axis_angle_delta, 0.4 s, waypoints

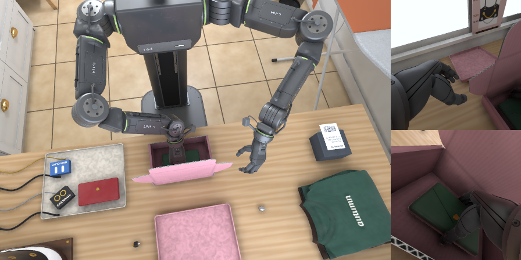R 487 1 15, 1 0 -100, 100 0 1, 81, tips 13 -8 103, 18 92 102, 3 91 105, -10 91 102, -23 86 87. L 566 205 195, 1 -50 -87, -100 0 -1, 40, tips 13 -13 105, 17 -65 106, 3 -65 105, -11 -66 102, -23 -68 92. Base. Camera 745 -7 1035, -36 8 -93, 16 99 2

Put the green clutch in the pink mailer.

right position: 0.0 0.0 -0.2; rotation: 0.21 0.98 -0.02 0.3; thumb: 0.0 -0.4 -0.1; index: 0.0 0.2 -0.2; middle: 0.0 0.2 -0.1; ring: 0.0 0.1 -0.1; little: 0.0 0.1 -0.1
left position: 0.0 0.0 0.0; rotation: 0.99 0.15 -0.02 0.1; gripper: 3.9; thumb: 0.0 0.0 0.0; index: 0.0 0.0 0.0; middle: 0.0 0.1 0.0; ring: 0.0 0.0 0.0; little: 0.0 0.0 -0.1
base: 0.0 0.0 0.0
